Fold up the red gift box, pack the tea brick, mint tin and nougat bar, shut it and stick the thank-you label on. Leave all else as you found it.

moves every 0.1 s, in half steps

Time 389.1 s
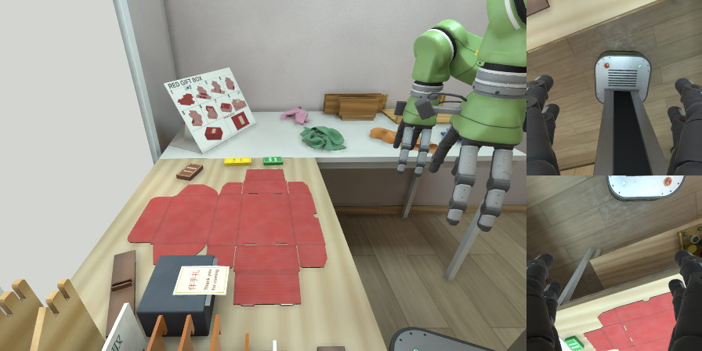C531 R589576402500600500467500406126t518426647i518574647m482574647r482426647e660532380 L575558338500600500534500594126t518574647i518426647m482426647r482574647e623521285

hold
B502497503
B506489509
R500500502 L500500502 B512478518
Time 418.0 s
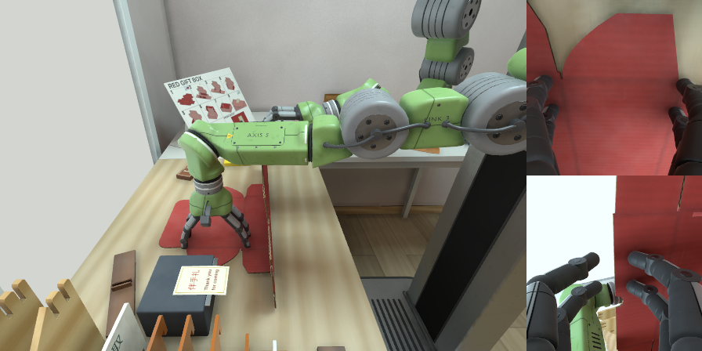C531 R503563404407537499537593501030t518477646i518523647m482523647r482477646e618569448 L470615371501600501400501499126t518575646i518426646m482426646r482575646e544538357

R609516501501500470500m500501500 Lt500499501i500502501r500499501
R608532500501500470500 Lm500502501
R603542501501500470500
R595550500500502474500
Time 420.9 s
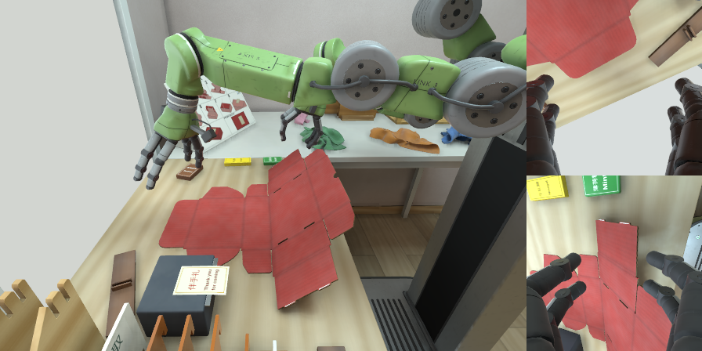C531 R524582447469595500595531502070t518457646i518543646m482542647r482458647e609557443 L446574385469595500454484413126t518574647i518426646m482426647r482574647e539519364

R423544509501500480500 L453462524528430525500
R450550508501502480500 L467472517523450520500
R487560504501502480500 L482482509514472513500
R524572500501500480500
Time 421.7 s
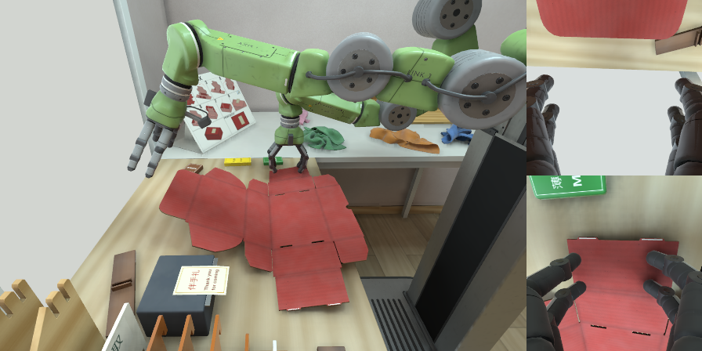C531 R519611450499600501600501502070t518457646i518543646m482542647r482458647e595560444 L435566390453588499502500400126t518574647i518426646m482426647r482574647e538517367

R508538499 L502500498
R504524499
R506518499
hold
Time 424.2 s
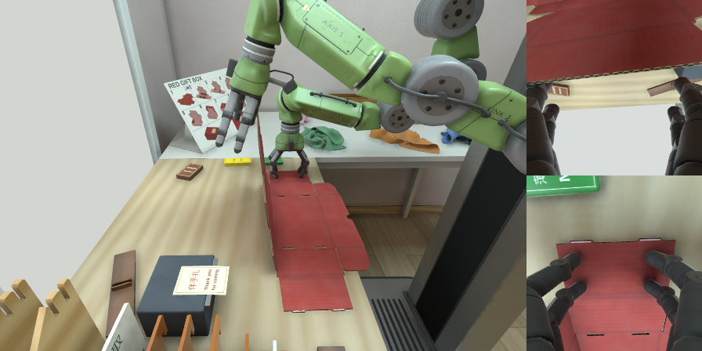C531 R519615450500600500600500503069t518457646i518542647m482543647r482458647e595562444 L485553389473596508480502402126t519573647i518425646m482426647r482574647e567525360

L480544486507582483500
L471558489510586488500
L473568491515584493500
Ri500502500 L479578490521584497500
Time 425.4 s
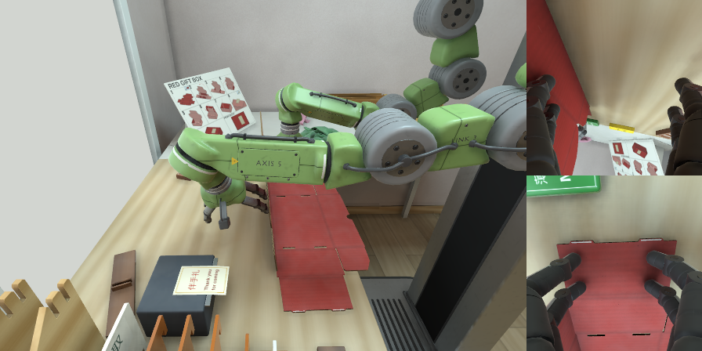C531 R519615450500600500600500503070t518457646i518543647m482544646r482458646e595562444 L482602382514584553402518498126t518574647i518428647m482427647r482574647e550544346

L535502500495498519500
L544496504488500522500i500496498
L545500508475502518500
Ri500503500 L543512511464502510500i500493497
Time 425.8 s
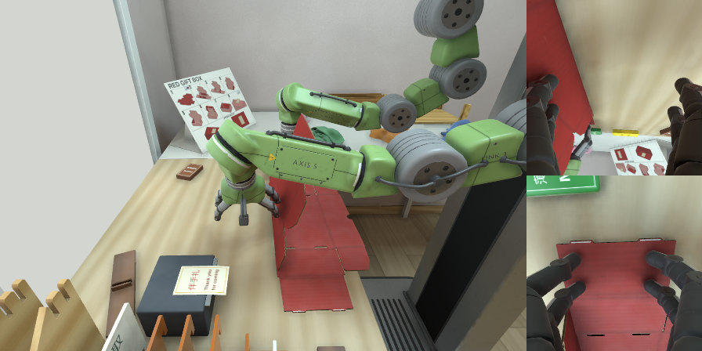C531 R519615450500600500600500503069t518457646i518542647m482543647r482457647e595562444 L490601382501589545400503498126t518574647i518431648m482425647r482574647e565553348

L532520512453500504500i500491497
L525522510449500501500i500490496
L517520509453500500500i500490496
L513522506462500499500i500490496
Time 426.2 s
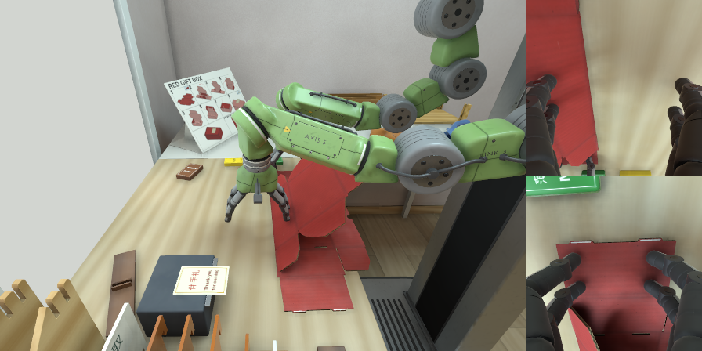C531 R519615450500600500600500503070t518457646i518543647m482543647r482457647e595562444 L495605384499599512400500498126t518574647i518428647m482425647r482574647e569553356

L511524504474500500500
L508526501i500493497
L506524501496498501500i500496498
Rr500494500 L508526501
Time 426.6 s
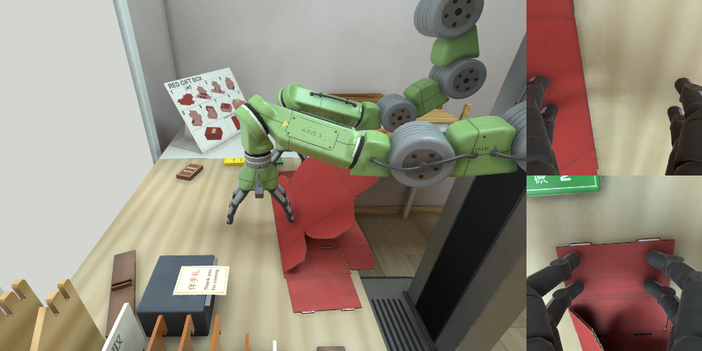C531 R519615450500600500600500503070t518457646i518543646m482543647r482455647e595562444 L496607384501600501400501498126t518574647i518422645m482424646r482574647e568553359

Rr500495500 L508524501i500499500m500502501
Lm500503501
Ri500504501m500495501r500496501 Li500501500
Li500502501m500504502
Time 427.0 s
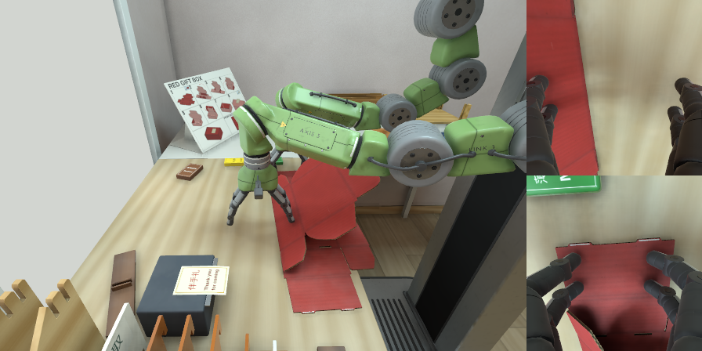C531 R519615450500600500600500503070t518457646i518543646m482543646r482455646e595562444 L496608384502600501400502498126t518574647i518422645m482424646r482574647e567552359

Rr500497501 Li500503501
Lm500504502
Li500503502
Rr500498500 Li500502501m500505502
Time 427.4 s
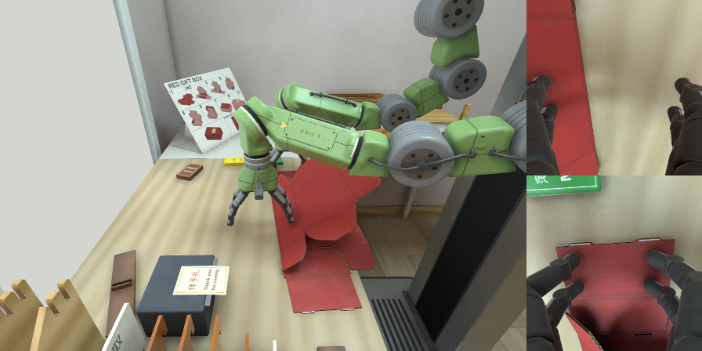C531 R519615450500600500600500503070t518457646i518543647m482543647r482455647e595562444 L496608384502600502400502498126t518574647i518424646m482424646r482574647e567553359

hold
Lm500506502
Rr500499501
Rm500494500
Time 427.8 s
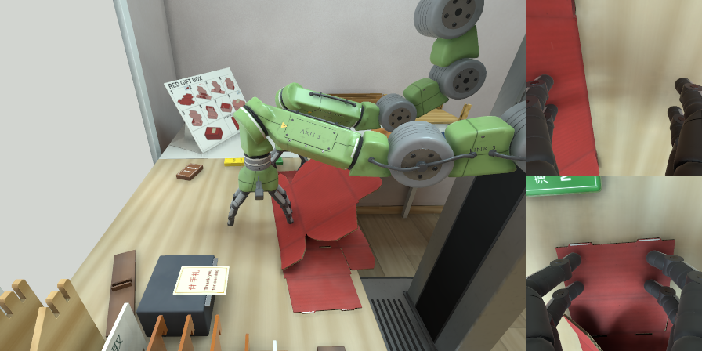C531 R519615450500600500600500503070t518457646i518543647m482543647r482455646e595561444 L496608384502600502400502498126t518574647i518426647m482424646r482574647e567553359

Ri500504500r500500501 L504516501m500507503
hold
Rr500501501 Lm500508503
hold
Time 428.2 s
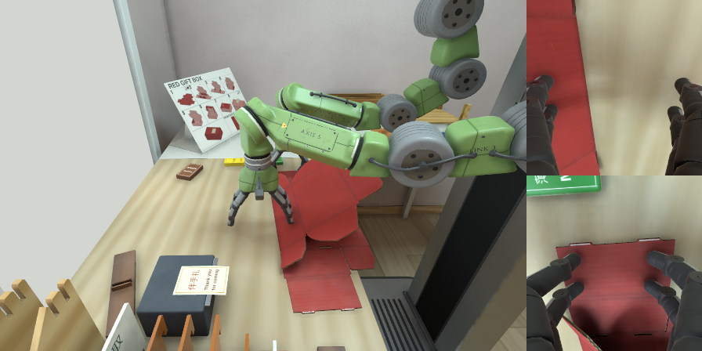C531 R519615450500600500600500503070t518457646i518543646m482543646r482455647e595562444 L496608384502600502400502498126t518574647i518426647m482424646r482574647e567553359

hold
Ri500503500r500502501 Lm500509504
hold
Rm500493501 Lm500510504
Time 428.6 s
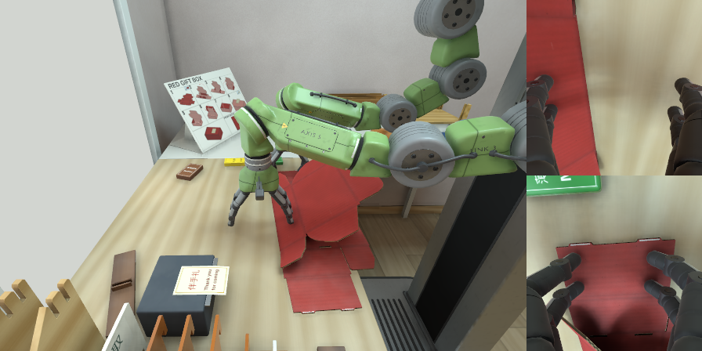C531 R519615450500600500600500503070t518457646i518543646m482544646r482455647e595562444 L496608384502600502400502498126t518574647i518426647m482424646r482574647e568553359

Rr500503501
Ri500503501 Lm500511504
Rr500504501 Lm500511504
Lm500511504
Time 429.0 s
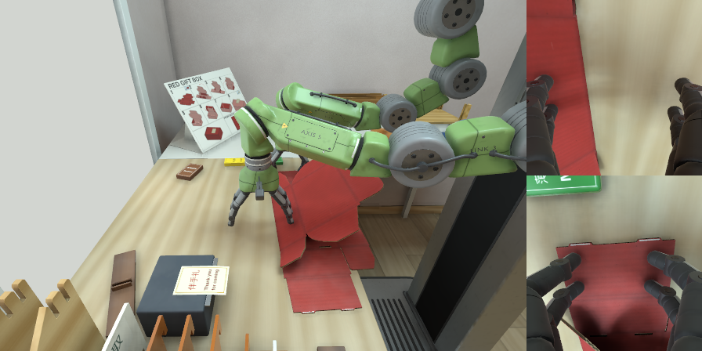C531 R519615450500600500600500503071t518457646i518544647m482544646r482455647e595562444 L496608384502600501400502498126t518574647i518426647m482424646r482574647e568553359

Lm500512504
Rr500504501
Ri500501500r500505500
Lm500499500
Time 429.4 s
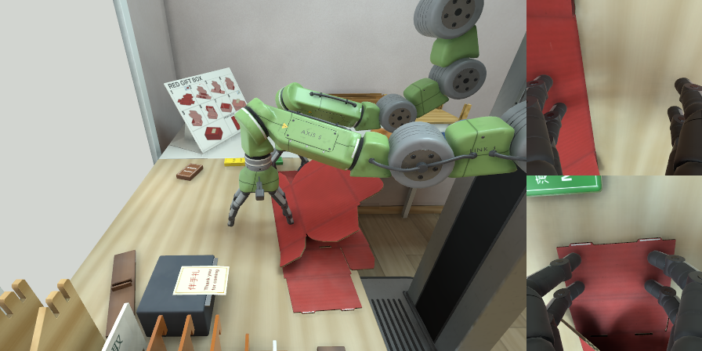C531 R519615450500600500600500503071t518457646i518544647m482544647r482456647e595562444 L496609384502600501400502498126t518574647i518425646m482434649r482574647e568553359

Rm500492500 Li500501500m500492497
hold
Rm500491501r500505501 Li500502501m500494498
Ri500500501r500506501
Lm500495498
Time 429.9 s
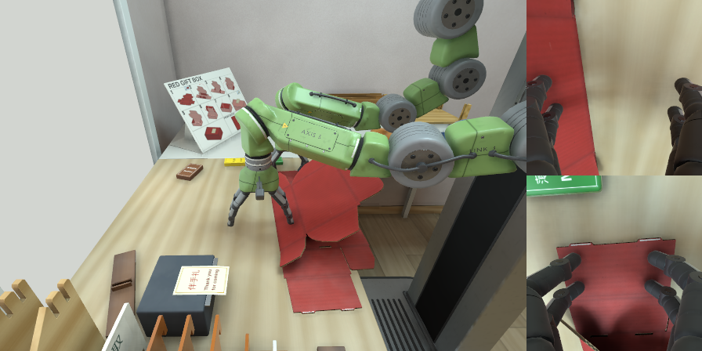C531 R519615450500600500600500503071t518457646i518544646m482544646r482456647e595562444 L496609384501600500400501498126t518574647i518425646m482430648r482574647e568553359

Lm500494498
Ri500499500 Li500503501
Rr500507500 Li500504501m500493497
Rm500490500 Li500504502
Li500502501m500492497
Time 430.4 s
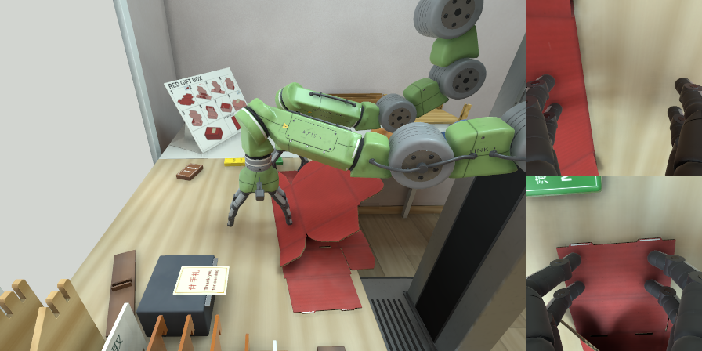C531 R519615450500600500600500503071t518457646i518544647m482544647r482456647e595561444 L496609384501600501400501498126t518574647i518428647m482429647r482574647e568553359

Ri500498500 Li500499500m500492497
hold
Lm500491496
Rr500508500
Rm500489500
Ri500497500 Lm500490496
Li500499500
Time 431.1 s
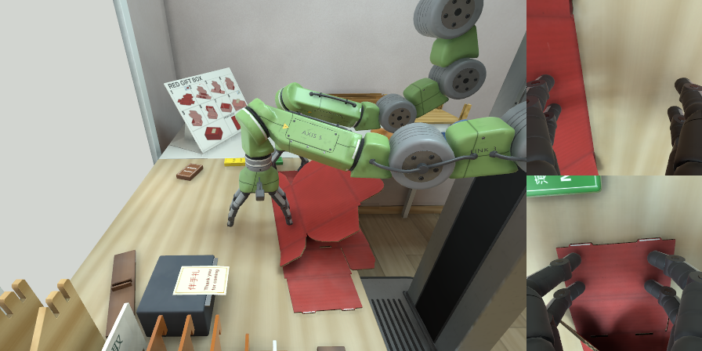C531 R519615450500600500600500503070t518457646i518543646m482543646r482458646e595561444 L496609384501600501400501498126t518574647i518427647m482425646r482574647e568554359

Li500499500m500490496
Ri500498501r500506501
Lm500495498
Lm500496498
Rm500492501r500505501
Lm500497499
Rm500493501r500504501
